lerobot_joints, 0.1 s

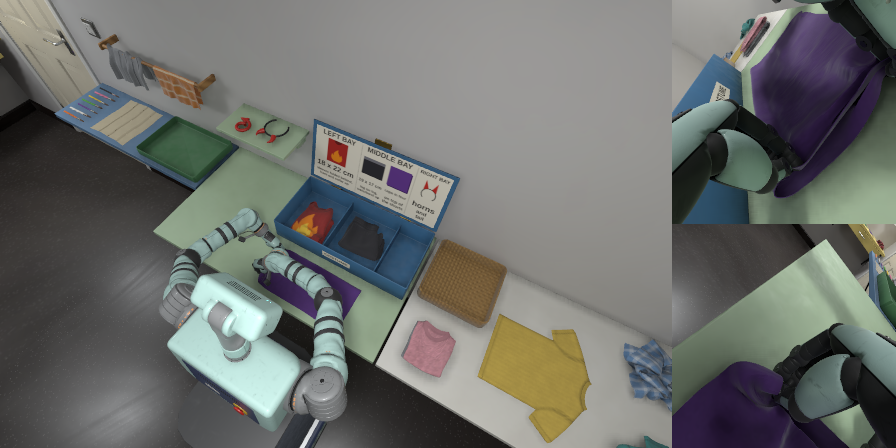R joints 82 -9 -87 53 98 -44 -3, 368 266 16, 0 -3 -100, -1 100 -3, 0, tips 10 40 100, 18 44 104, 4 49 104. L joints 33 49 -26 74 127 -89 -59, 483 271 13, 5 -17 -98, 0 98 -17, 0, tips 8 -44 100, 17 -40 103, 3 -51 106. Torso joints 262. Base. Camera -60 -332 1385, 48 28 -83, 51 -86 1
{"right_j1.pos": 81.9, "right_j2.pos": -9.4, "right_j3.pos": -87.0, "right_j4.pos": 53.2, "right_j5.pos": 97.5, "right_j6.pos": -44.2, "right_j7.pos": -3.4, "right_grip.pos": 0, "right_thumb_x.pos": 9.6, "right_thumb_y.pos": 40.5, "right_thumb_z.pos": 100.4, "right_index_x.pos": 18.3, "right_index_y.pos": 43.9, "right_index_z.pos": 103.7, "right_middle_x.pos": 3.6, "right_middle_y.pos": 49.1, "right_middle_z.pos": 104.5, "left_j1.pos": 33.3, "left_j2.pos": 48.6, "left_j3.pos": -26.0, "left_j4.pos": 74.2, "left_j5.pos": 127.3, "left_j6.pos": -88.7, "left_j7.pos": -59.2, "left_grip.pos": 0, "left_thumb_x.pos": 8.3, "left_thumb_y.pos": -43.9, "left_thumb_z.pos": 99.9, "left_index_x.pos": 16.9, "left_index_y.pos": -39.7, "left_index_z.pos": 102.8, "left_middle_x.pos": 3.3, "left_middle_y.pos": -50.6, "left_middle_z.pos": 106.1, "t1.pos": 262.4, "forward.pos": 0.0, "left.pos": 0.0, "turn_left.pos": 0.0}

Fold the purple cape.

{"right_j1.pos": 83.4, "right_j2.pos": -7.1, "right_j3.pos": -87.0, "right_j4.pos": 57.5, "right_j5.pos": 96.2, "right_j6.pos": -43.8, "right_j7.pos": 0.4, "right_grip.pos": 0, "right_thumb_x.pos": 16.5, "right_thumb_y.pos": 59.2, "right_thumb_z.pos": 90.0, "right_index_x.pos": 16.3, "right_index_y.pos": 28.9, "right_index_z.pos": 95.7, "right_middle_x.pos": 4.0, "right_middle_y.pos": 39.8, "right_middle_z.pos": 100.0, "left_j1.pos": 33.8, "left_j2.pos": 50.1, "left_j3.pos": -26.3, "left_j4.pos": 77.5, "left_j5.pos": 126.4, "left_j6.pos": -88.3, "left_j7.pos": -56.3, "left_grip.pos": 0, "left_thumb_x.pos": 15.8, "left_thumb_y.pos": -61.6, "left_thumb_z.pos": 89.7, "left_index_x.pos": 16.7, "left_index_y.pos": -27.3, "left_index_z.pos": 95.9, "left_middle_x.pos": 4.2, "left_middle_y.pos": -38.2, "left_middle_z.pos": 100.2, "t1.pos": 262.5, "forward.pos": 0.0, "left.pos": 0.0, "turn_left.pos": 0.0}
